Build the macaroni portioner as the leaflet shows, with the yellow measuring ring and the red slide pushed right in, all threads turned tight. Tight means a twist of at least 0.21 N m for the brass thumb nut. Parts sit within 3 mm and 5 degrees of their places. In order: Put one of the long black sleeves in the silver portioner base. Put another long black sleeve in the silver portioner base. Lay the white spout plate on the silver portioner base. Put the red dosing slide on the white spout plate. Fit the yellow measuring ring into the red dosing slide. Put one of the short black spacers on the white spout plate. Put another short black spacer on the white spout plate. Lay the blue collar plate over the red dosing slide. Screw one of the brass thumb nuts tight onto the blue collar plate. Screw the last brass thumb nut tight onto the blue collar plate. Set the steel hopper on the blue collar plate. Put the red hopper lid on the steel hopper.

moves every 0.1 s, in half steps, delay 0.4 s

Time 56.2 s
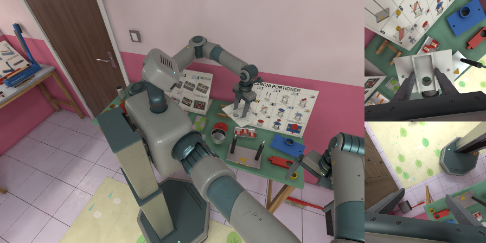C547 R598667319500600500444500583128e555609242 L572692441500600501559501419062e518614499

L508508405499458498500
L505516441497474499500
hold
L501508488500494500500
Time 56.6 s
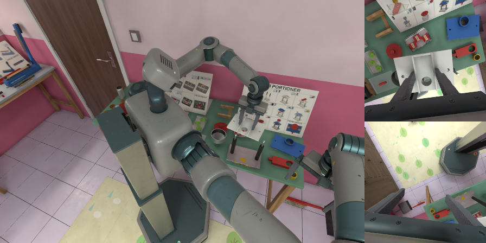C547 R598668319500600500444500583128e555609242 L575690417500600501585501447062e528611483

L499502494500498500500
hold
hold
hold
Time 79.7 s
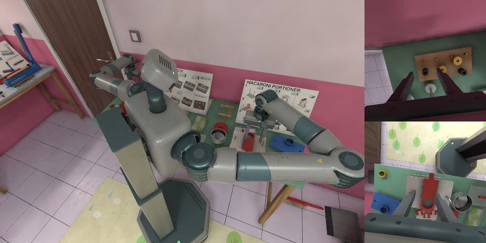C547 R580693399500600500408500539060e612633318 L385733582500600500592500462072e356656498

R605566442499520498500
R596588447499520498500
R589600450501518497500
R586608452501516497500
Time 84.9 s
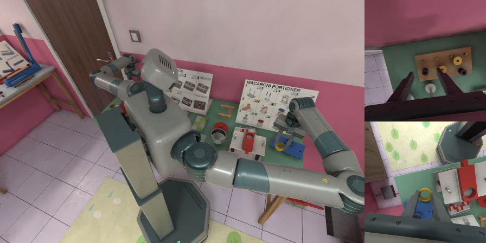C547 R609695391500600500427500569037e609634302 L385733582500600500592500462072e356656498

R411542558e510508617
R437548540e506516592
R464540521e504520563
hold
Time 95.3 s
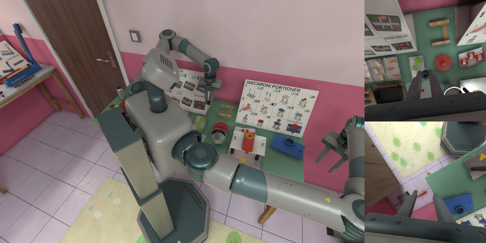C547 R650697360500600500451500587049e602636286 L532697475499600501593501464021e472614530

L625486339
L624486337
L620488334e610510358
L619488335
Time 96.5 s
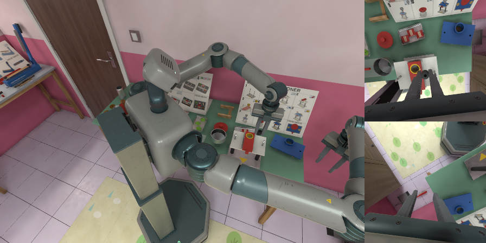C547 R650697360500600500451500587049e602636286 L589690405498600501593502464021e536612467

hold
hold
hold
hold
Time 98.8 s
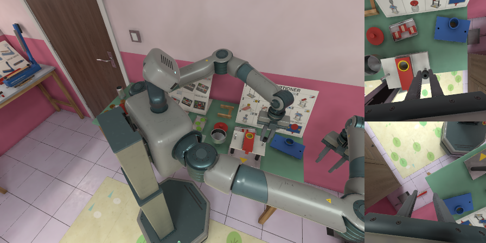C547 R650697360500600500451500587049e603636286 L593695399500600500593500464021e539617461

L499516498
L498516496
L498516496
L498516496
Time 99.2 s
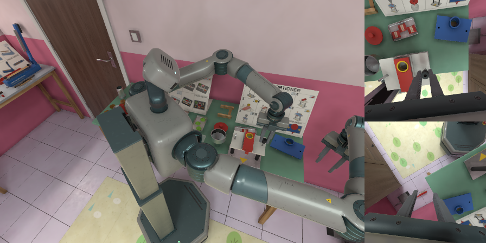C547 R650697360500600500451500587049e603636286 L593698399500600500593500464021e539618460

L498516496
L499516498
L501518497
L501518497
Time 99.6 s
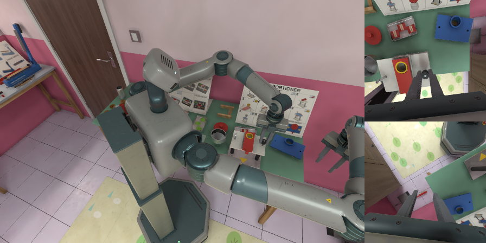C547 R650697360500600500451500587049e603636286 L593700399500600500593500464021e540619460

L500518496
L498516496
hold
hold
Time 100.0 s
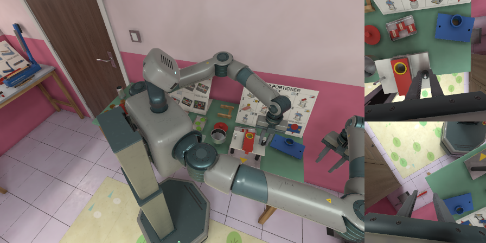C547 R650697360500600500451500587049e603636286 L594703399500600500593500464021e540621460

hold
R499502498500504500520 L498502496500500500515
R499506507500512500500
R499512519500526500500
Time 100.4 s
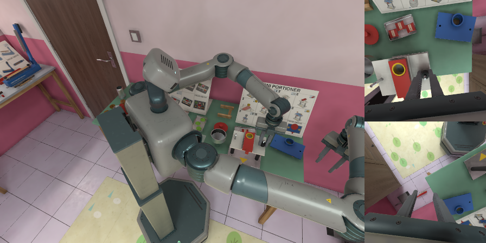C547 R650697360500600500451500587049e603636286 L594705399500600500593500464021e540622460

R499522537502546499500
R499528550502564499500 L499498498
R500534564500580500500 L499482498
R500538568500588500500 L498462501
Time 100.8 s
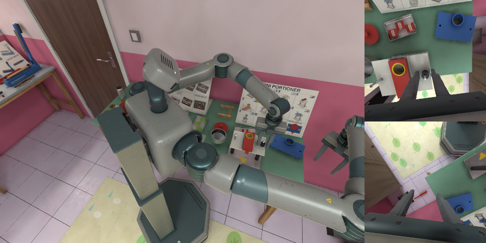C547 R650698361500600500454500589069e603636287 L593705398500600500593500464036e540622461

R498540573500590500500e532510590 L490432510e483460527
R498540573502592499500e529512589 L478414527
R498538573502592499500e528510591 L452428564
R499538575502594499500 L425460598
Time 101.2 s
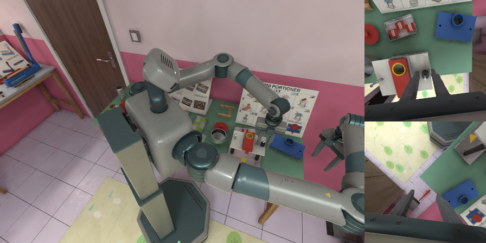C547 R650702370500600500487500599069e606638294 L593704399500600500593500464036e540621461

R499540575502594499500 L406490627500500500500
R500540577502594499500 L397504638
R499540575502594499500 L393512640e404502657
R500538572500592500500 L391514640e395504648
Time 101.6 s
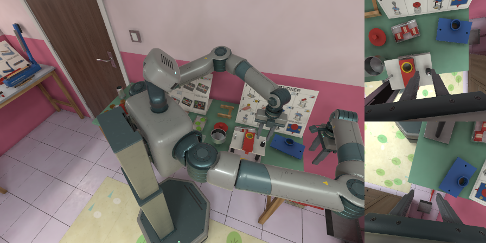C547 R650707380500600500531500595069e609639302 L591693403500600500593500464036e537613465

R499540571500592500500 L390516638e385508642
R500540572502592499500 L387516637
R499538575502594499500 L386516635
R499538575502594499500 L384516636
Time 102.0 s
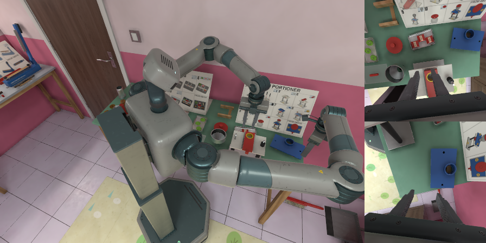C547 R650714394500600500579500562069e612642316 L573692427501600500593499464036e520610494

R498540573502594499500 L382516633e345524614
R498540573501592497500 L380516632
R499540571499590498500 L378514628
R498542564500584500500 L376514625
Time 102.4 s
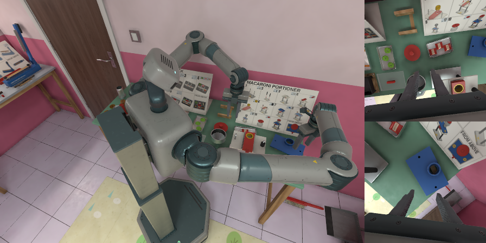C547 R650719405499600500598501521069e613645325 L558694446501600499593499464036e506610510

R498542551500566500500 L372514622e314536567
R498538535502546499500 L370516619
R498528517501526497500 L366514614
R498516505 L364514611
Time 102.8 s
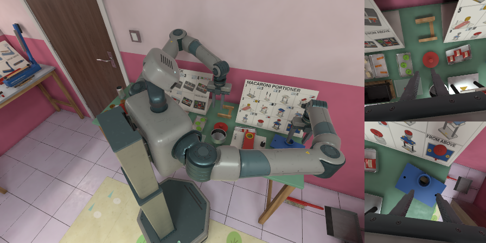C547 R650726417500600500596500470069e613649337 L539696468501600499593499464036e481613526

L359514606
L356514604e297558492
L354514600e297558476
L352514597
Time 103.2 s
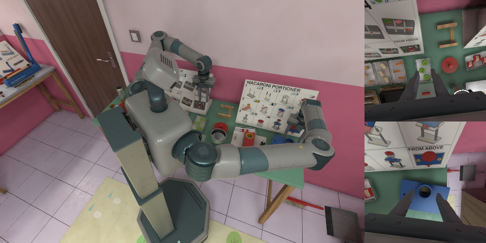C547 R649732425499600500582500443069e612652345 L519698488501600499593499464036e450618536

L347514592
L346514590
L346514590
L346514590
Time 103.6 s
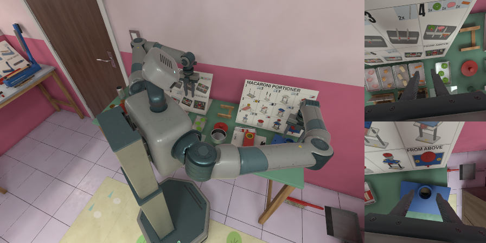C547 R649732425500600500581500441069e611653346 L496700505501600499593499464036e417627536

L347514592e375568414
L348514594
L351514599
L353516603
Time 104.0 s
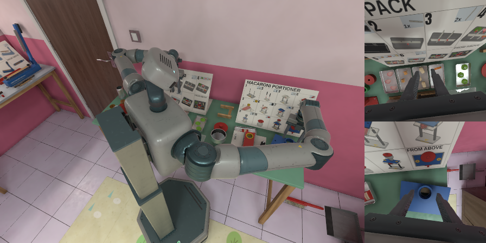C547 R649732425500600500581500441069e611653346 L472703520501600499593499464036e386638525

L357522605e453524450
L363536604e466518461
L378568599e481514476
L396598589e492510489
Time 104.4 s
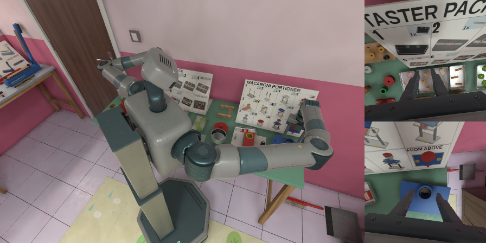C547 R649732425500600500581500441069e611653346 L446705537501600499593499464036e363651506

L413614575e504506503
L427614563
L447594546
L466572529
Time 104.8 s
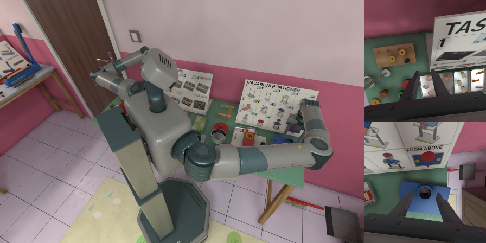C547 R649732425500600500581500441069e611653346 L427710552501600499593499464036e357654500

L482544514
hold
hold
hold
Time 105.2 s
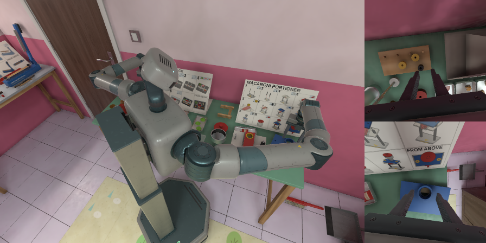C547 R649732425500600500581500441069e611653346 L415728562501600499593499464036e356656498

hold
hold
hold
hold
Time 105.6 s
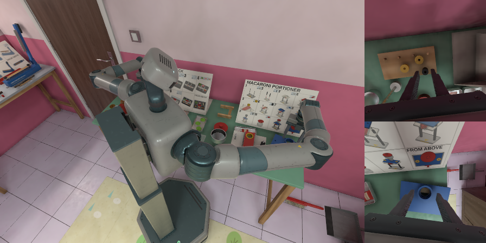C547 R650732425500600500581500441069e611653346 L413733564500600500593500464036e356655498

L500498496
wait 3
L500510496
L499520494
L499530494
L499536494
L500534496e519498524
L500530496e522504525
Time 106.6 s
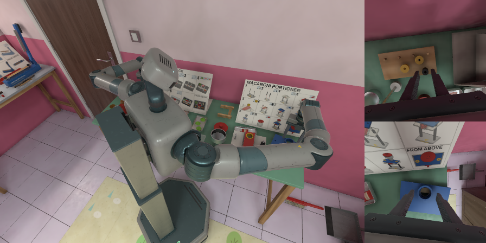C547 R650732425500600500581500441069e611653346 L413733565500600500593500464036e356655498

Le518498522
hold
L500504496
hold
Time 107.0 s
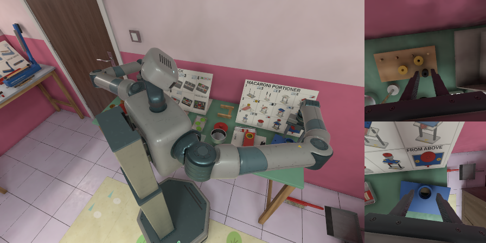C547 R649732425500600500581500441069e611653346 L412738564500600500593500464036e356655498

hold
hold
L500500496500500500464
hold
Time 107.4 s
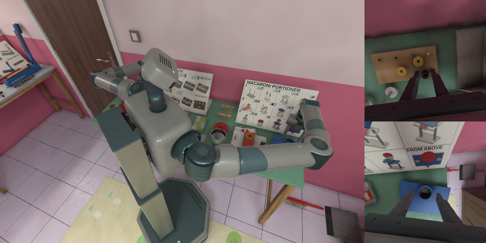C547 R649732425500600500581500441069e611653346 L412741564500600500593500464036e356656498

hold
hold
hold
hold
hold
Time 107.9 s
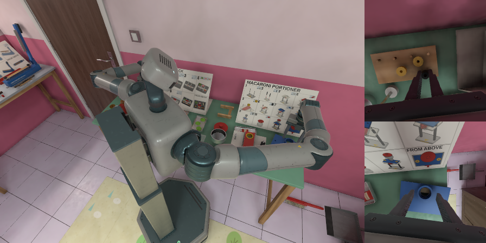C547 R650732425500600500581500441069e611653346 L412741564500600500593500464021e356656498

hold
L500490496
L500476496
L504450491
L512422484e508494511
L527398470e513496516
L545378453e515492519
L566372436e522488529
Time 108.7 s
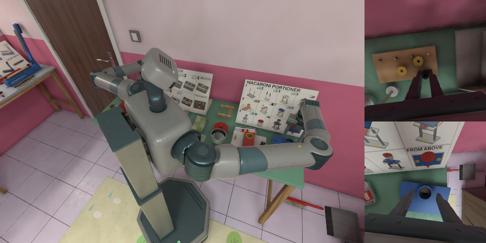C547 R650732425500600500581500441069e611653346 L413739564500600500593500464021e356655498

L581374423
L597394410
L613426402
L627456394e563464573
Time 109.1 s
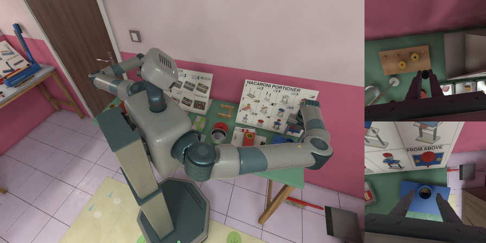C547 R649732425500600500581500441069e611653346 L417722560500600501594500465021e355656497

L637474391e577462581
L643482395e591454590
L647484397
L650486398
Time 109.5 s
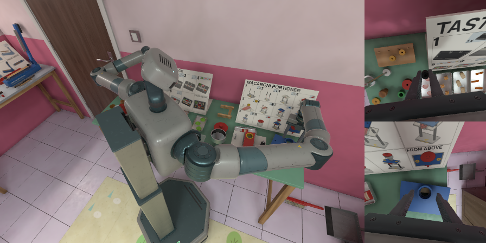C547 R650732425500600500581500441069e611653346 L433706547500600501594501465021e358653501

L651486400
L653486401
L652486399
L650486395e681430572
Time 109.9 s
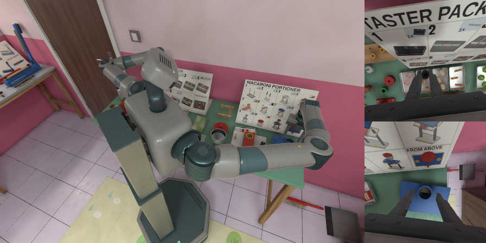C547 R649732425500600500581500441069e611653346 L456703531499600501594501465021e370647513

L647486393e688428556
L641486387
L639486381
L632486373
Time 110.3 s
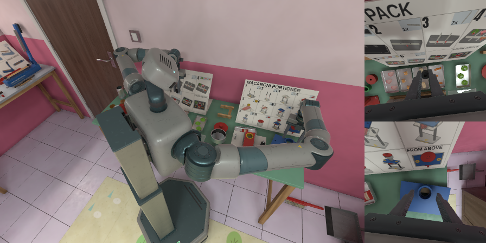C547 R650732425500600500581500441069e611653346 L480701517499600501594501465021e393636528

L627486367e697454495
L621486361e695454478
L614486356
L609486352
